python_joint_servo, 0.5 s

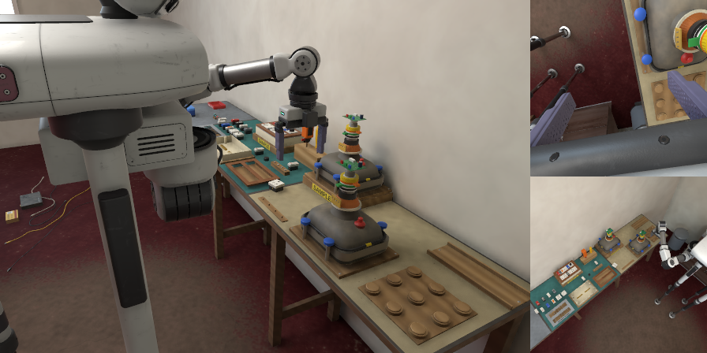R joints -86 105 66 120 63 102 49, 582 133 1116, 0 -3 -100, 100 0 0, 110. Torso joints 661. Base. Camera 92 -627 1470, 41 80 -43, 89 -45 2
arm.servo_j([-1.496, 1.825, 1.144, 2.101, 1.106, 1.774, 0.861])
arm.gripper.move(0.110)
torso.move(0.661)
base.move(0.000, 0.000, 0.000)

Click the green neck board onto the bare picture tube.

finish()
